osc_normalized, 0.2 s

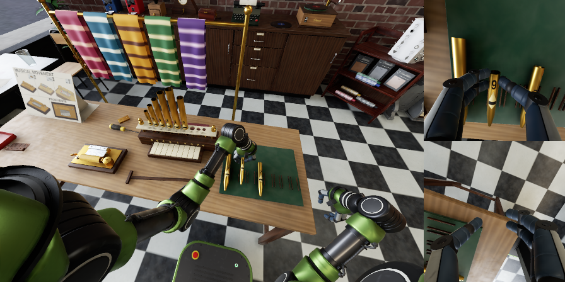R 393 -407 71, 5 -8 -100, -90 -43 -1, 39, tips 0 -29 145, 12 28 146, -12 27 146. L 563 -55 62, 9 0 -100, 4 -100 0, 11, tips 0 14 144, 12 -14 147, -12 -14 146. Base. Head 11 52. Camera 107 13 770, 61 12 -79, 20 -98 0

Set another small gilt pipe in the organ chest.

[0.000, 0.000, 0.000, 0.000, 0.000, 0.000, 0.38, 0.000, 0.000, 0.000, 0.000, 0.000, 0.000, 0.000, 0.000, 0.000, 0.055, 0.131, 0.174, 0.008, -0.217, -0.001, 1.00, 0.000, 0.000, 0.000, 0.000, 0.000, 0.000, 0.000, 0.000, 0.000, 0.000, 0.000, 0.000, 0.000, 0.000]
